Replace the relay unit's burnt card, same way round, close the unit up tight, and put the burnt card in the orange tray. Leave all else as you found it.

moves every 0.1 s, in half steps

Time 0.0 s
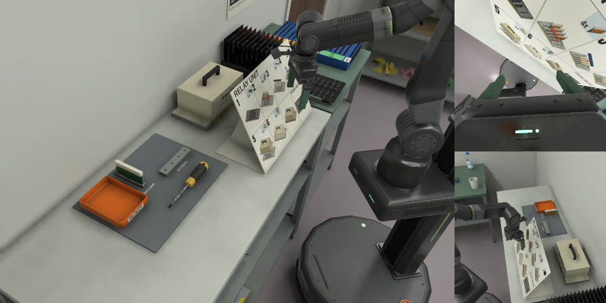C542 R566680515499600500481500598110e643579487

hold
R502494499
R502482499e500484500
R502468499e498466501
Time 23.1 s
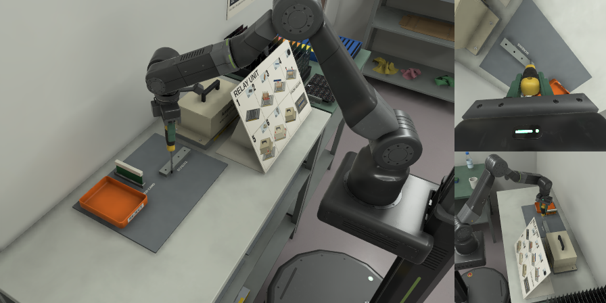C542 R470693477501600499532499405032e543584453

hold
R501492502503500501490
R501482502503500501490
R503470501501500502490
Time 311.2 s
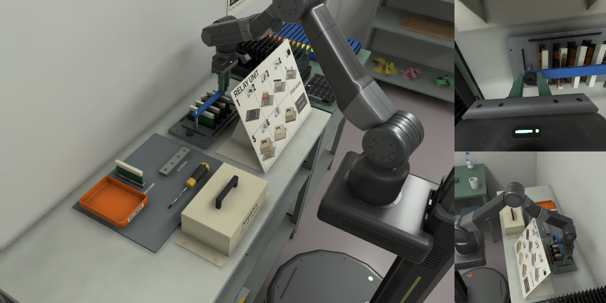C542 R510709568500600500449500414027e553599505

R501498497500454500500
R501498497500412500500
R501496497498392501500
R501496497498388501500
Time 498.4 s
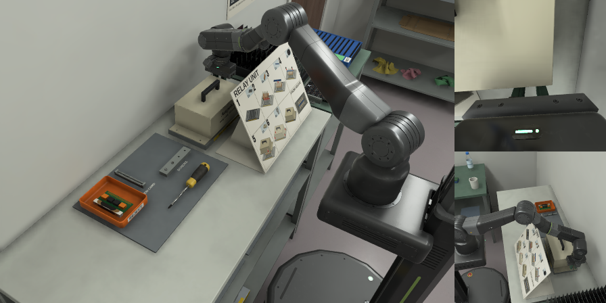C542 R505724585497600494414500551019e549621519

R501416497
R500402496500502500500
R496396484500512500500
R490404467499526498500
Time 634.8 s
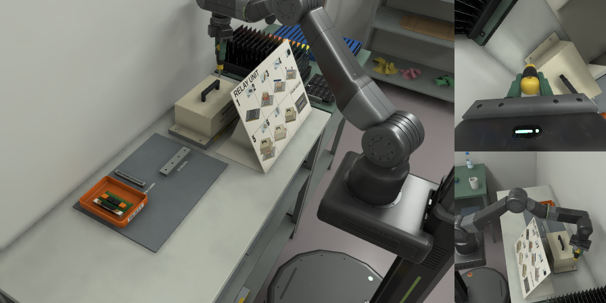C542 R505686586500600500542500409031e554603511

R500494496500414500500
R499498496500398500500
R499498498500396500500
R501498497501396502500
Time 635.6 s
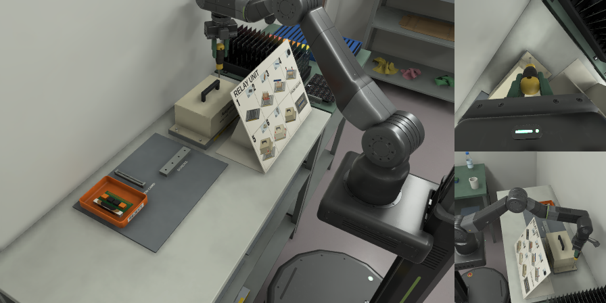C542 R505686585500600500592500539031e554603511

R501498497500396500500
R501496497500396500500
R500498496500394500500
R500498496500394500500
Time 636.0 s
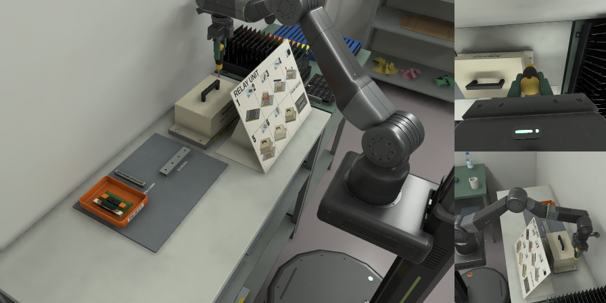C542 R505686585500600500538500593031e554603511

R503498497500394500500
R503496497500394500500
R503496497500396500500
R501498497500396500500
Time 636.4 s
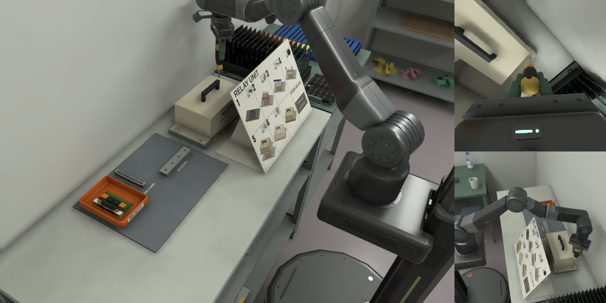C542 R505686585500600500462500592031e554603511

R501498497500394500500
R501498497498394501500
R501498497498396501500
R502498499501396502500
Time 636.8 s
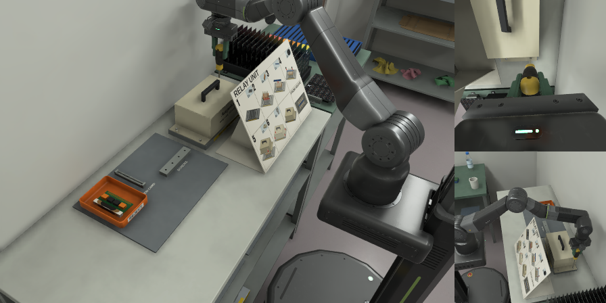C542 R505686585500600500408500538031e554603511

R502496499501394502500
R503496497500394500500
R501498497500402500500
R501502497500438500500
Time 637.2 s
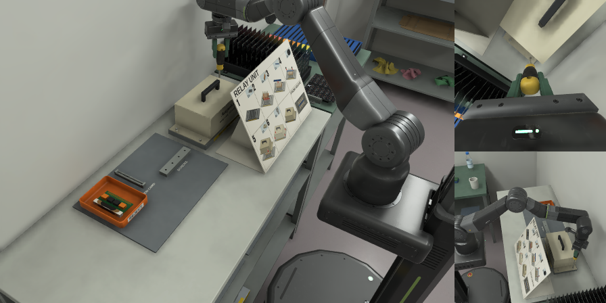C542 R505686585500600500406500467031e554603511

R501504497
R501504497500496500500
R501504497
hold
hold
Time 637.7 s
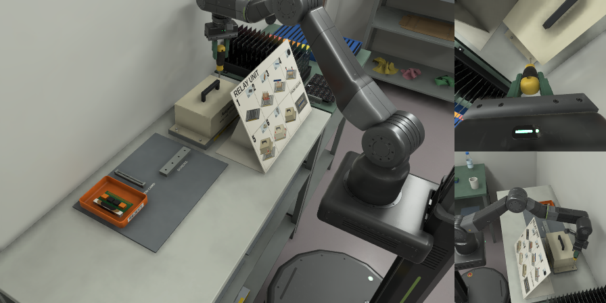C542 R505687585500600500407500463031e554603511

R501502497500544500500
R501502497500588500500
R501502497500608500500
R501502497502610499500
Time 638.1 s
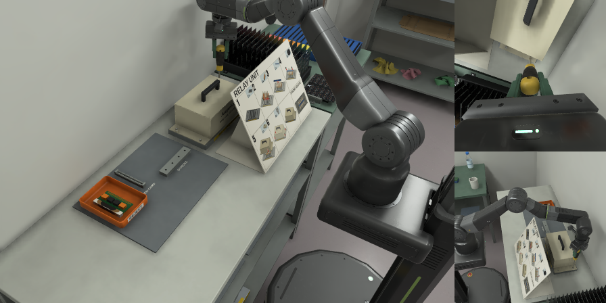C542 R505687585500600500401500513031e554603511

R499502496502608499500
R499502498502608499500
R499502498500608500500
R501502497500608500500
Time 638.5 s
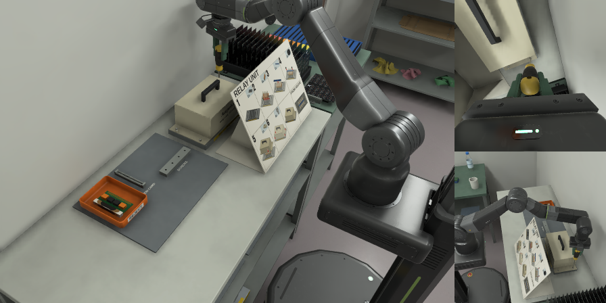C542 R505687585500600500440500580031e554603511

R501502497500610500500
R501502497502610499500
R499502498500608500500
R499502498500608500500
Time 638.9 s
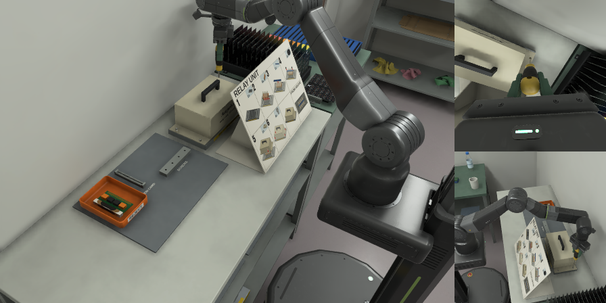C542 R505687585500600500515500599031e554603511

R499502498500608500500
R501502497502610499500
R501502497500610500500
R502502499500608500500
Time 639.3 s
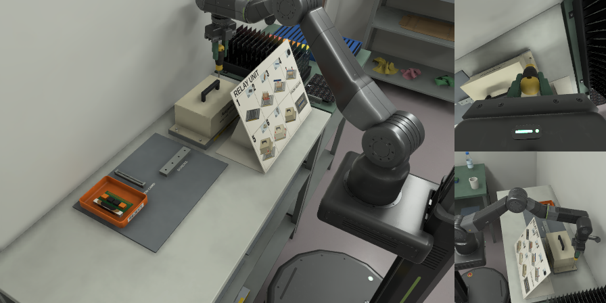C542 R505687585500600500582500558031e554604511

R502502499500608500500
R501502497500608500500
R501502497502610499500
R501502497502610499500
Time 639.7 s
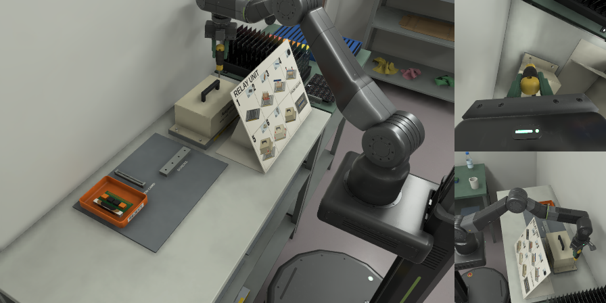C542 R505687586500600500598500482031e554604511

R502502499500608500500
R502502499500608500500
R501502497500608500500
R501502497502600499500
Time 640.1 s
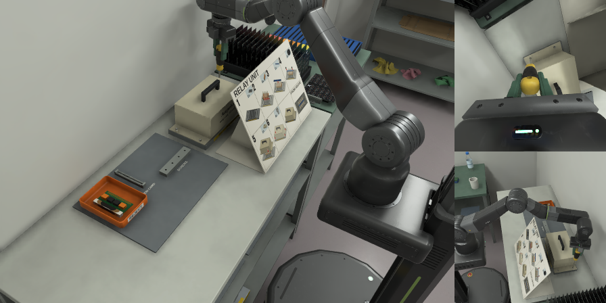C542 R505687586500600500556500417031e554604511

R501496497502558499500
R501490497500504500500
R501490497500452500500
R501494497500414500500
